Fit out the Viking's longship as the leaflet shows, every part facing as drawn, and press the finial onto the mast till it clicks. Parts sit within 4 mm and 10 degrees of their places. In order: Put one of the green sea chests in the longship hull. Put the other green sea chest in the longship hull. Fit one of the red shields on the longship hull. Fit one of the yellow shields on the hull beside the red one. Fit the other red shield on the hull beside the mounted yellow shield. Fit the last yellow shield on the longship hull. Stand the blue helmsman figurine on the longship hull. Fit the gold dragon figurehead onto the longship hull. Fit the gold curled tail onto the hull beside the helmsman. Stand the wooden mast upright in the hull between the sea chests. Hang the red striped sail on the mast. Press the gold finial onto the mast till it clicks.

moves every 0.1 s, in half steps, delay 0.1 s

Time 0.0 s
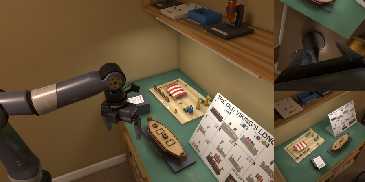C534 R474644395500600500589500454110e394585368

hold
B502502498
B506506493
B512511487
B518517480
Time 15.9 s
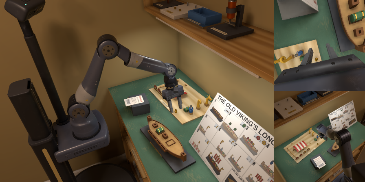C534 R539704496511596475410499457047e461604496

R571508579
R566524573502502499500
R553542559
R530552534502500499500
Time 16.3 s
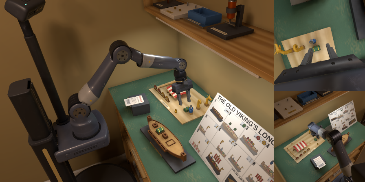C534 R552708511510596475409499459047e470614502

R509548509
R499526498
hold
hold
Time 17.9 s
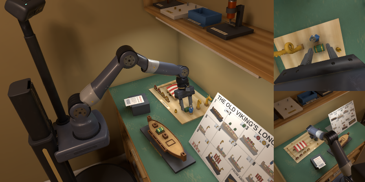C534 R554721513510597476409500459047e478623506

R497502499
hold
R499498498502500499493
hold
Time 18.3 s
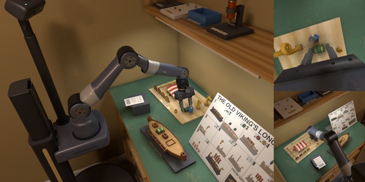C534 R554722513511597476409500459047e478623505

hold
hold
hold
hold
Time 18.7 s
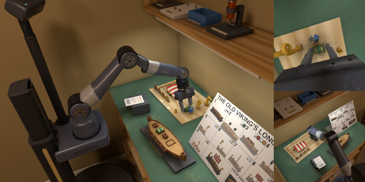C534 R554722513511597477409500459041e478623505

R497500499500500500493
hold
R500498500500500500493
hold
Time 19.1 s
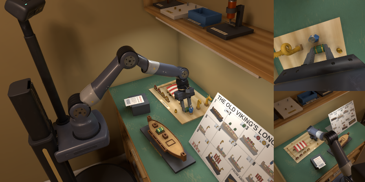C534 R554722513511597477409500459034e478623505

hold
R497498499
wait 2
R493484499
R482470495
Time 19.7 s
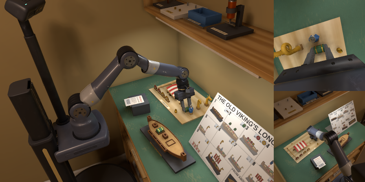C534 R554722513511597477409500459033e478623505

R461462474
R445464451
R438466432
R438470421500498500500
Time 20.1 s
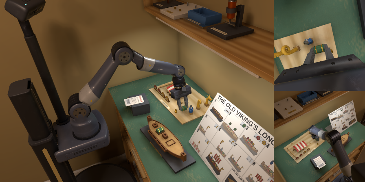C534 R547715508511597477409501459033e471614502

R441472419
R440472416
R443470414498498501500
R447470412
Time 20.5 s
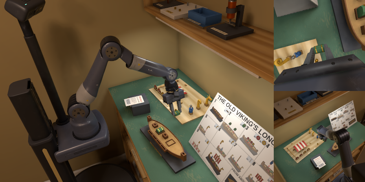C534 R533709488512597477409501458033e457601491

R453470412
R457470410500498500500
R462468407
R468470406
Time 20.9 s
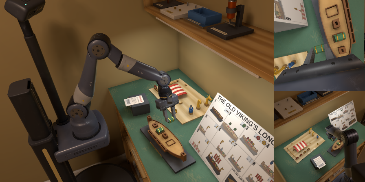C534 R523702468512597477410501456033e447595482

R474472404498498501500
R478478404
R490500414
R500522427500500500500
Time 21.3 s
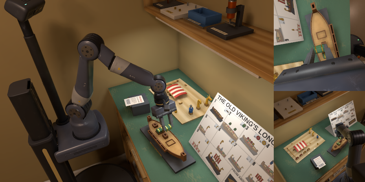C534 R519697448512597477411501455033e444594475

R507538459
R507540488
R504526500
hold
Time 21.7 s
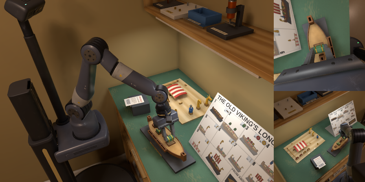C534 R520705440512597477411500455033e449597472

hold
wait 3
R501500502
hold
hold
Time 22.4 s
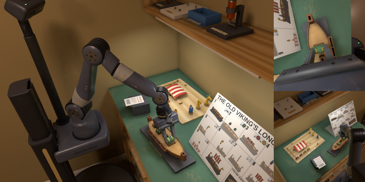C534 R520705440512597477411501455033e449597472

hold
R498504501501498502500
R498510501504498503500
R500512500
R499510498
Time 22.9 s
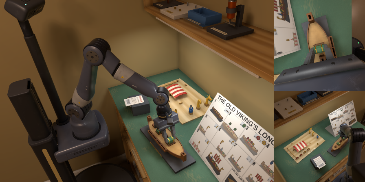C534 R520707440511597479411500454033e450598471

R497508499
R498508501
hold
hold
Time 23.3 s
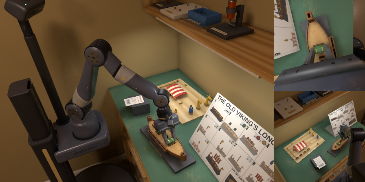C534 R521709440511597479411500454033e451598471

hold
R497498499500500500514
hold
hold
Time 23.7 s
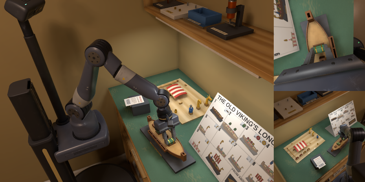C534 R520709440511597479411500454038e451598471

hold
hold
hold
R500478500
R500456504500500500493
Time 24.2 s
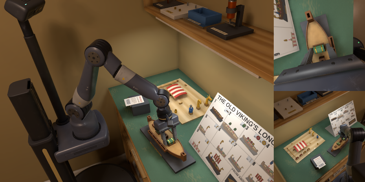C534 R520707440511597479411500454047e450598471

R498444528
R496448553500502500500
R497466581500502500493
R495490600503502501500
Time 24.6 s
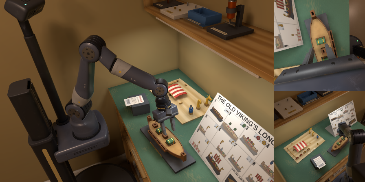C534 R520697451511597478411500455033e444594477

R496504606503502501493
R495508609
R495510609503500501494
R496510608
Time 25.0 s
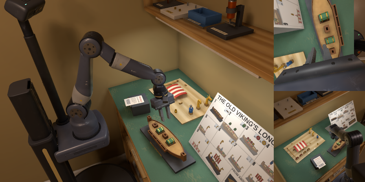C534 R518699475510597479410500456020e443593485

R496510606503502501500
R495510609
R496508606503502501500
R496510608
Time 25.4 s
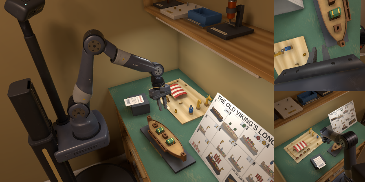C534 R517701498510598480410500457020e445594494

R496510608503502501500
R496510608
R495508605503500501500
R496508606504500500500
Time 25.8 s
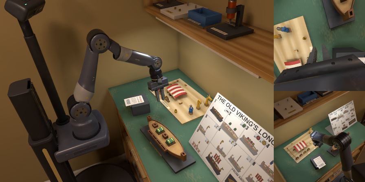C534 R516703519509598480409500458020e447596501

R496508608504502500500
R496510606503502501500
R495510605
R496510608503500501500
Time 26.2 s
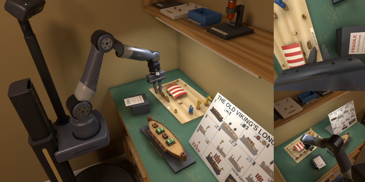C534 R515705546508598482409500459020e451603515

R496508606503502501500
R495508605503502501500
R495510605
R496514597503500501500
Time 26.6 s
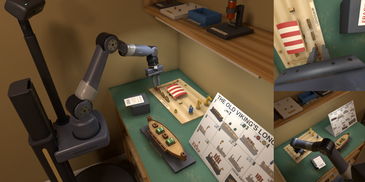C534 R513707570507598483409500460020e454611528

R497524568
R499530531
R500520509502500499500
hold
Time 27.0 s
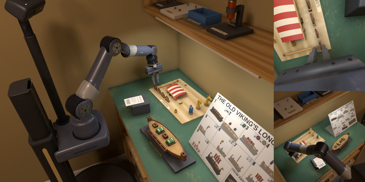C534 R513712580507598483408499460020e456617534

hold
hold
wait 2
R500498496
R499498494
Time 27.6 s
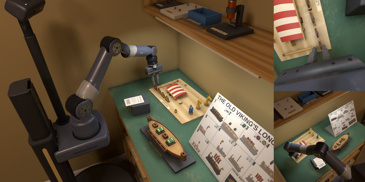C534 R513713580507598484408500460020e456618534

hold
hold
hold
R496510497
R494524496
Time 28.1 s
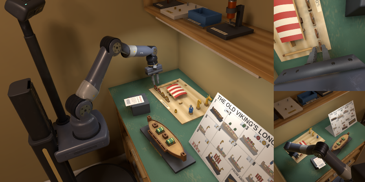C534 R513713579507598484408500460020e456618534

R494526496
R496518497
R498508496500502500500
hold
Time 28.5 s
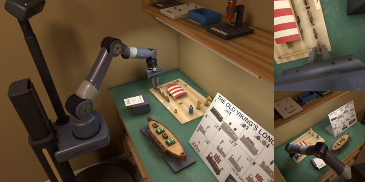C534 R512718579507598484408500460020e457619535

hold
R499496498500500500493
hold
hold
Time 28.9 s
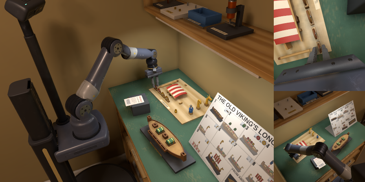C534 R512718579507598484408500461013e457619535

R499500498500500500495
hold
R499498498500500500497
hold
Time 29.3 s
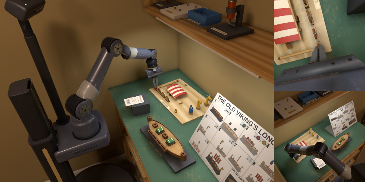C534 R512718579507598483408499461004e457619535

hold
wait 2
R498482496502500499504
R497466493
R494460469500498500500
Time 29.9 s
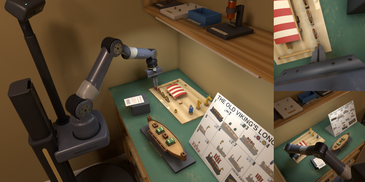C534 R512717579507598484408500461004e456619535

R492464442
R488468415
R485474399
R485476394500498500500
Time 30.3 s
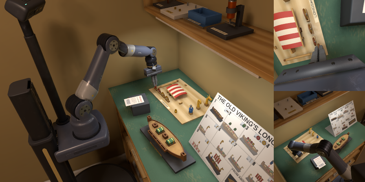C534 R511709568507598484408500460004e453610527

R483478395
R482478393
R483478391
R484478392498498501500
